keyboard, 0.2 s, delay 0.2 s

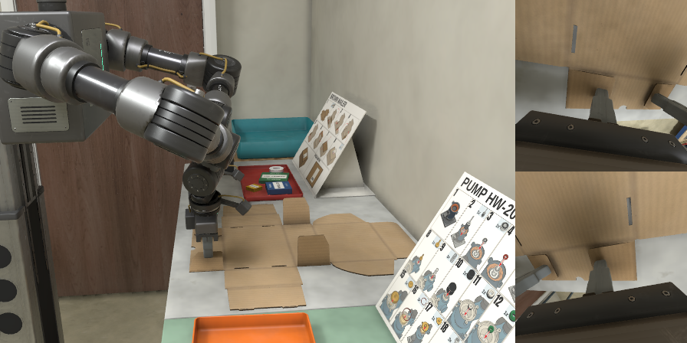R -120 513 1091, -2 97 26, 10 26 -96, 0. L -133 513 1223, 3 97 -25, 8 -26 -96, 0. Base. Camera 536, 0 28 96, 100 2 0

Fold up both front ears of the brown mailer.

R> d4 r38 s9 k2 e6 j1 z14 L> a1 r38 w11 i2 q7 j1 z15
